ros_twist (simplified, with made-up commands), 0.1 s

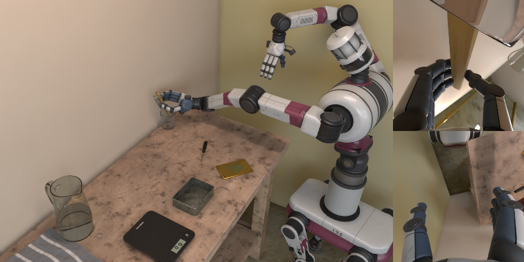R 496 8 304, 0 0 -100, 0 100 0, 126, tips 0 -75 145, 23 74 147, 0 74 147, -23 74 147. L 847 429 170, 56 81 20, -73 59 -36, 20, tips 0 20 145, 23 -14 146, 0 -18 147, -23 -16 146. Camera -363 1520 1144, 55 -60 -58, -74 -67 0

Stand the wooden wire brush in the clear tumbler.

right_twist: {linear: {x: 0.000, y: 0.000, z: 0.000}, angular: {x: 0.00, y: 0.00, z: 0.00}}
right_gripper: {position: 0.126}
right_thumb: {thumb_x: 0.000, thumb_y: 0.000, thumb_z: 0.000}
right_index: {index_x: 0.000, index_y: 0.000, index_z: 0.000}
right_middle: {middle_x: 0.000, middle_y: 0.000, middle_z: 0.000}
right_ring: {ring_x: 0.000, ring_y: 0.000, ring_z: 0.000}
left_twist: {linear: {x: 0.003, y: 0.005, z: -0.078}, angular: {x: 0.00, y: 0.00, z: 0.00}}
left_gripper: {position: 0.005}
left_thumb: {thumb_x: 0.000, thumb_y: 0.000, thumb_z: 0.000}
left_index: {index_x: 0.000, index_y: 0.000, index_z: 0.000}
left_middle: {middle_x: 0.000, middle_y: 0.000, middle_z: 0.000}
left_ring: {ring_x: 0.000, ring_y: 0.000, ring_z: 0.000}
